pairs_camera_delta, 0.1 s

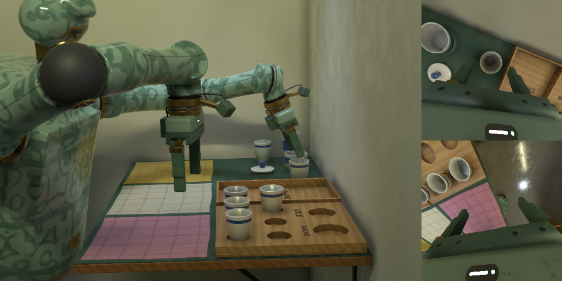R -43 68 1133, 4 98 21, -20 21 -96, 110. L 230 24 1620, 39 89 23, 11 21 -97, 74. Base. Camera 467, -4 -98 -21

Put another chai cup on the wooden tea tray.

L: position x=+8 y=+20 z=+6 rotation rx=+0.0 ry=+0.0 rz=-0.1
